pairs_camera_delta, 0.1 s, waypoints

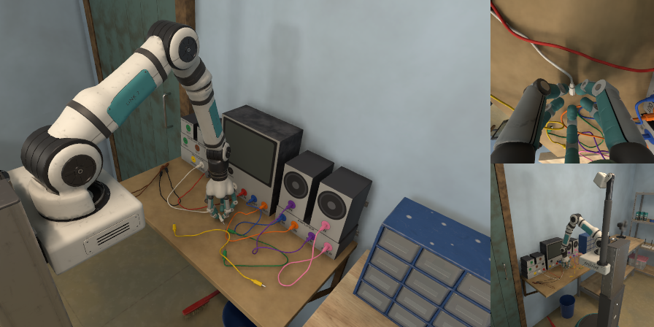R -90 182 1188, 1 89 45, 92 17 -35, 29, tips 0 -22 146, 20 -7 146, 13 18 146, -13 18 146, -22 -7 147. Base. Camera 853, 7 -83 -55

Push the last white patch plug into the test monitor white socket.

position x=+0 y=+3 z=+3 rotation rx=+0.0 ry=-0.9 rz=-0.5 grip=+1 thumb thumb_x=+0 thumb_y=+0 thumb_z=-1 index index_x=+0 index_y=+0 index_z=+0 middle middle_x=+0 middle_y=+0 middle_z=+0 ring ring_x=+0 ring_y=+0 ring_z=+0 little little_x=+0 little_y=+0 little_z=+0 | base forward=+0 left=+0 turn_left=+0.0
